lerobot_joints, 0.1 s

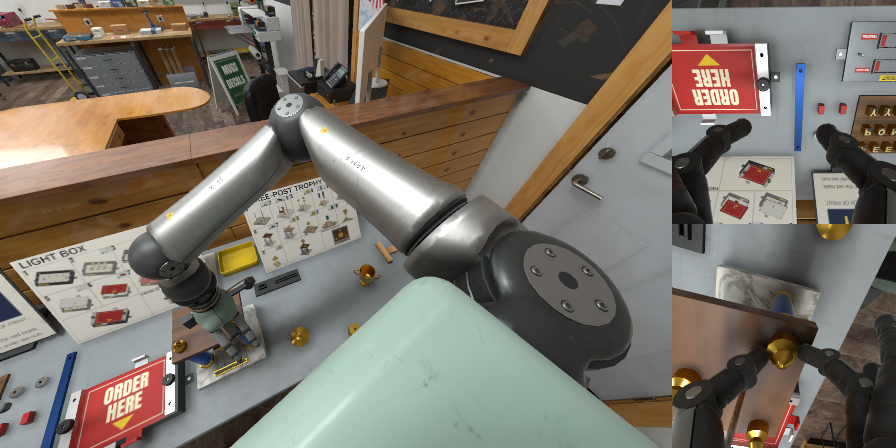R joints 99 4 -113 103 -65 4 4, 425 40 195, -1 2 -100, -100 -8 1, 23, tips 0 -22 144, 23 80 144, 0 19 147, -23 78 145. L joints 115 64 -127 87 -77 11 1, 513 499 262, 0 0 -100, 33 94 0, 55, tips 0 37 145, 23 -102 129, 0 -36 147, -23 -103 129. Torso joints 912. Base. Camera 117 -46 786, 51 -42 -75, -63 -77 0
{"right_j1.pos": 98.8, "right_j2.pos": 3.6, "right_j3.pos": -112.9, "right_j4.pos": 102.8, "right_j5.pos": -65.2, "right_j6.pos": 4.1, "right_j7.pos": 3.9, "right_grip.pos": 18, "right_thumb_x.pos": 0.0, "right_thumb_y.pos": -22.2, "right_thumb_z.pos": 144.5, "right_index_x.pos": 23.0, "right_index_y.pos": 80.4, "right_index_z.pos": 144.5, "right_middle_x.pos": 0.0, "right_middle_y.pos": 18.7, "right_middle_z.pos": 146.6, "right_ring_x.pos": -23.0, "right_ring_y.pos": 78.4, "right_ring_z.pos": 145.0, "left_j1.pos": 115.0, "left_j2.pos": 64.5, "left_j3.pos": -126.8, "left_j4.pos": 87.2, "left_j5.pos": -76.6, "left_j6.pos": 11.2, "left_j7.pos": 1.2, "left_grip.pos": 44, "left_thumb_x.pos": 0.0, "left_thumb_y.pos": 37.3, "left_thumb_z.pos": 144.5, "left_index_x.pos": 23.0, "left_index_y.pos": -102.1, "left_index_z.pos": 129.3, "left_middle_x.pos": 0.0, "left_middle_y.pos": -35.8, "left_middle_z.pos": 146.7, "left_ring_x.pos": -23.0, "left_ring_y.pos": -103.0, "left_ring_z.pos": 128.6, "t1.pos": 911.6, "forward.pos": 0.0, "left.pos": 0.0, "turn_left.pos": 0.0}

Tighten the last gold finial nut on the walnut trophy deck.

{"right_j1.pos": 100.0, "right_j2.pos": 3.1, "right_j3.pos": -114.2, "right_j4.pos": 103.3, "right_j5.pos": -64.2, "right_j6.pos": 4.7, "right_j7.pos": -6.4, "right_grip.pos": 21, "right_thumb_x.pos": 0.0, "right_thumb_y.pos": -24.1, "right_thumb_z.pos": 144.0, "right_index_x.pos": 23.0, "right_index_y.pos": 80.7, "right_index_z.pos": 144.4, "right_middle_x.pos": 0.0, "right_middle_y.pos": 20.7, "right_middle_z.pos": 146.0, "right_ring_x.pos": -23.0, "right_ring_y.pos": 78.0, "right_ring_z.pos": 145.1, "left_j1.pos": 115.0, "left_j2.pos": 64.5, "left_j3.pos": -126.8, "left_j4.pos": 87.2, "left_j5.pos": -76.6, "left_j6.pos": 11.2, "left_j7.pos": 1.1, "left_grip.pos": 44, "left_thumb_x.pos": 0.0, "left_thumb_y.pos": 37.7, "left_thumb_z.pos": 144.5, "left_index_x.pos": 23.0, "left_index_y.pos": -101.4, "left_index_z.pos": 129.8, "left_middle_x.pos": 0.0, "left_middle_y.pos": -36.3, "left_middle_z.pos": 146.7, "left_ring_x.pos": -23.0, "left_ring_y.pos": -102.4, "left_ring_z.pos": 128.9, "t1.pos": 911.6, "forward.pos": 0.0, "left.pos": 0.0, "turn_left.pos": 0.0}
